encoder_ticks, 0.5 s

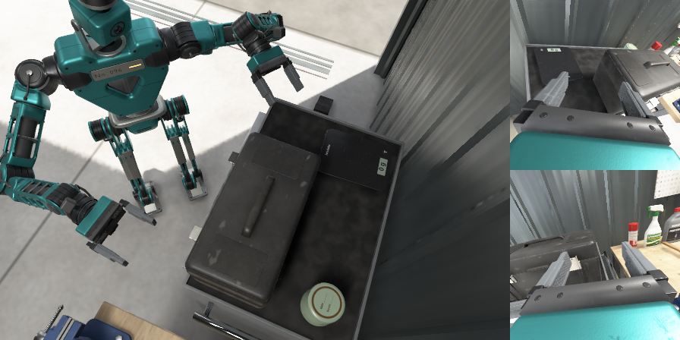R joints 63 31 -42 94 -127 30 10, 647 -71 192, 77 63 4, 63 -77 0, 94. L joints -12 81 56 136 -116 84 55, 403 406 212, 90 20 -40, 28 -95 16, 94. Torso joints 140. Camera 936 57 964, -41 21 -89, 39 92 4
2760,2402,1569,3113,601,2389,2165,94,1912,2964,2690,3593,723,3002,2679,94,140

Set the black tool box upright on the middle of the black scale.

2907,2277,1491,2678,1018,2367,1682,94,1823,3085,2573,3545,553,2995,2876,94,139
